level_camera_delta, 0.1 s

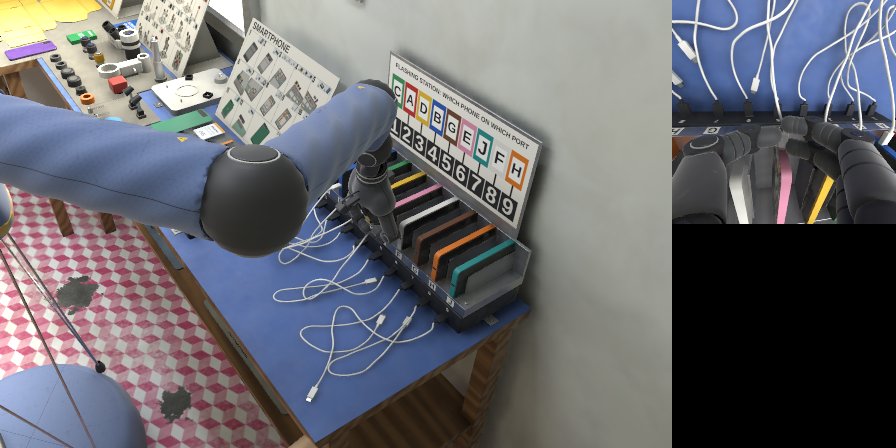R 91 890 1003, 8 97 24, -57 -16 80, 1, tips 0 -14 159, 15 6 160, -15 13 161. Base. Camera 1001, 1 66 75, 100 -1 0

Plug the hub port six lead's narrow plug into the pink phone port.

R502500501500500500499t500514492i500491494m500488494 B500500500
